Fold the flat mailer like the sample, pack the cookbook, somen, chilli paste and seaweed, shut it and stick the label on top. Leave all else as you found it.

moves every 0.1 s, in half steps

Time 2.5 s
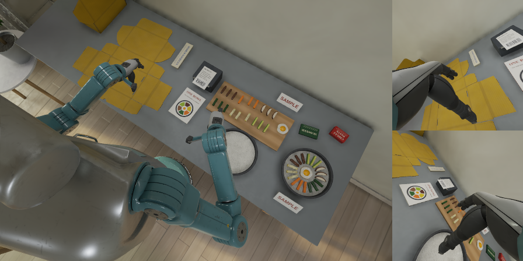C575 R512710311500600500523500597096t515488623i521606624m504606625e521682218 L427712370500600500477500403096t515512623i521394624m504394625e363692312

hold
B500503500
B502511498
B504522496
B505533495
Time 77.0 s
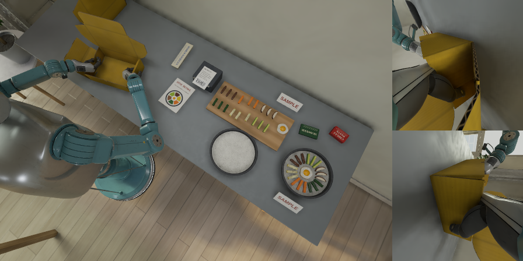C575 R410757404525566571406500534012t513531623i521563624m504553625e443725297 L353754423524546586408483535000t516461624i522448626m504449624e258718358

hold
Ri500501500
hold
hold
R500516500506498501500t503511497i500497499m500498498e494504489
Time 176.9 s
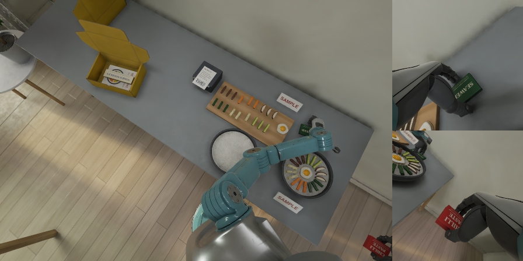C575 R664729195503600504558495582046t516514624i521574625m504575625e634701104 L634763319500600501464500407073t515497624i521409625m504409625e554716276

hold
Lt500496500i500504500m500503500
Lt500493500i500506500m500505500
Li500506500
Lt500494500i500506500m500505500
Lt500495500i500506500m500505500
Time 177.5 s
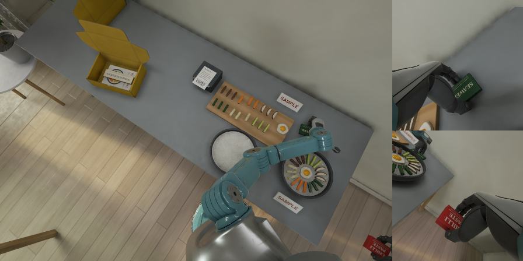C575 R664729195503600504558495582046t516514624i521574625m504575625e634701104 L634763318500600500464500407060t515491624i521417625m504415625e554716276

Lt500495500i500505500m500505500
Lt500495500i500505500m500505500
Lt500495500i500505500m500505500
Lt500501500i500499500m500504500
Lt500499500i500501500m500499500
Lt501494500i500503500m500499500
Lt501492500i500504500m500501500
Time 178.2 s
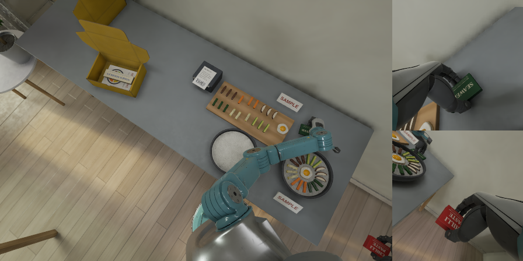C575 R664729195503600504558495582046t516514624i521574625m504575625e634701104 L634763319500600500464501407052t515488624i521421625m504420625e554716276

Li500505500
Lm500503500
Lt500493500
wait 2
L500492500
L500478500
L500452500
L500430500
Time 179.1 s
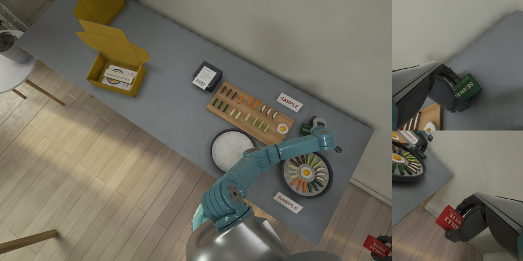C575 R664729195503600504558495582046t516514624i521574625m504575625e634701104 L634758318500600500464501407051t515487625i521421626m504421625e554715277

L499408498e502476533
L495396496e501470539
L482408489500508500500e490484530
L472430479500516500500e475500521
L465456476500528500500
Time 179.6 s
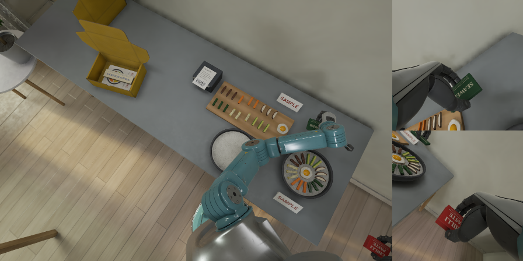C575 R664729195503600504558495582046t516514624i521574625m504575625e634701104 L630735316501600501459501409051t515487625i521421626m504421625e551712284

L465474476500536500500
L464486475500538500500
L460492473500540500500
L456494471502540499500
L455496469500540497500
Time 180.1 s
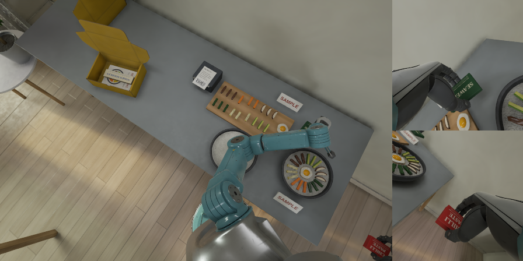C575 R664729195503600504558495582046t516514624i521574625m504575625e634701104 L620731309502600502431503428051t515487625i521421626m504421625e537716288

L456498468499538498500
L455498469500538500500
L455496469502540499500
L453496467502540499500
L453498467500538500500
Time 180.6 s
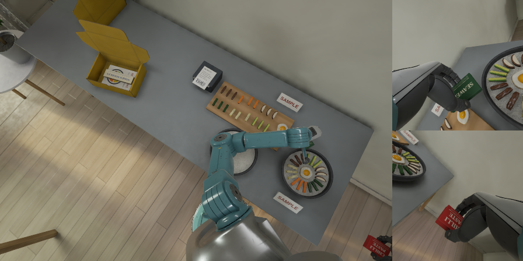C575 R664729195503600504558495582046t516514624i521574625m504575625e634701104 L608730300504600502410505457051t515487625i521421626m504421625e520717291

L457498469500538500500
L464498475499532498500
L471498481499524498500
L484498489500514500500
hold
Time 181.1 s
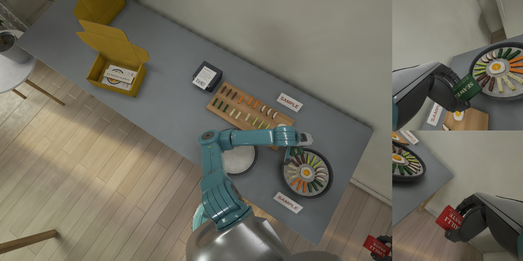C575 R664729195503600504558495582046t516514624i521574625m504575625e634701104 L600729294506600501402506481051t515487625i521421626m504421625e509715293

hold
hold
hold
B499502501
B497508504
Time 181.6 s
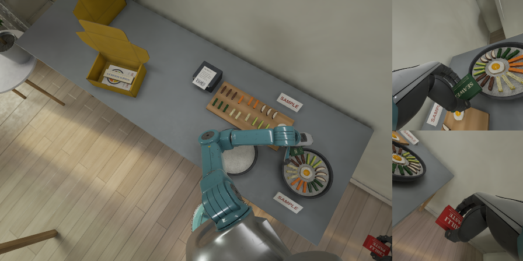C575 R664729196503600504557495582046t516514624i521574625m504575625e634701105 L600729295505600501402505481051t515487625i521421626m504421625e509715294

B494516508
B490525512
B486534516
B483541519
B480547522
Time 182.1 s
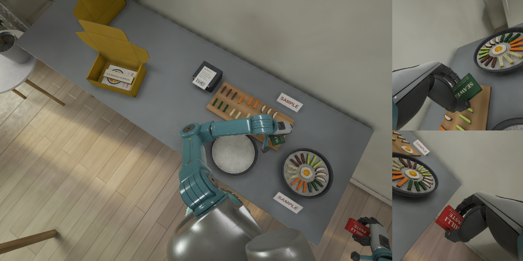C575 R647729214503600504553495585046t516514624i521574625m504575625e625701119 L578729309505600502403505476051t515487625i521421626m504421625e490715301

B478552525
B476557527
B475560528
B474562529
B473562530
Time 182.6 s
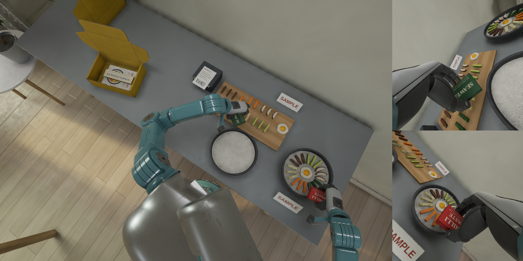C575 R613729245502600504543495590046t516514624i521574625m504575625e602701147 L534729332505600502406505466051t515487625i521421626m504421625e449715315

B473562530
B474561529
B476558528
B478554526
L502500499 B480549523
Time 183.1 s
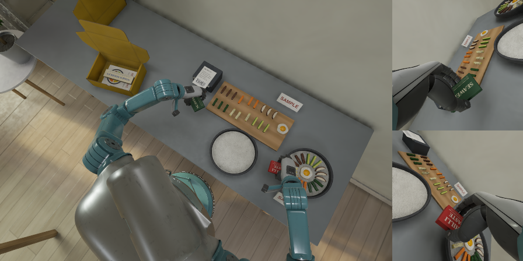C575 R577729272502600505533495594046t516514624i521574625m504575625e575701174 L489729349505600503410505456051t515487625i521421626m504421625e405715324

B482543520
B485536517
B488528514
B492520510
B495512506
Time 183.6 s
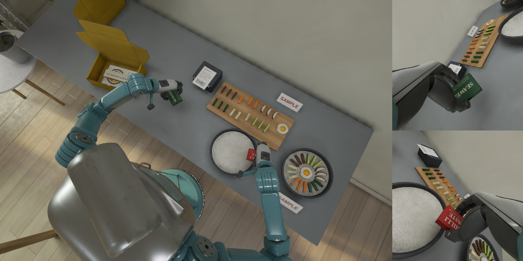C575 R557729283502600505528495596046t516514624i521574625m505575625e559701187 L465729357505600503413506451051t515487625i521421626m504421625e380715327

B498505503
B500506503
B500514506
B499525511
B498535515
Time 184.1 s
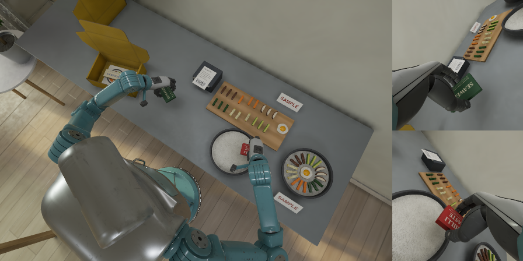C575 R549729291501600505526495597046t516514624i521574625m505575625e554701194 L455729362504600503414505449051t515487625i521421626m504421625e372715329

B497543518
B497549521
B496555525
B496560527
B496564528
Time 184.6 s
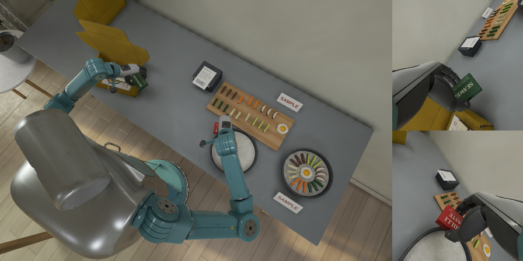C575 R518729317501600505517495598046t516514624i521574625m505575625e533701219 L418729379504600503419505441051t515487625i521421626m504421625e341715338

B496567529
B495568530
B495568531
B495567530
B496564528
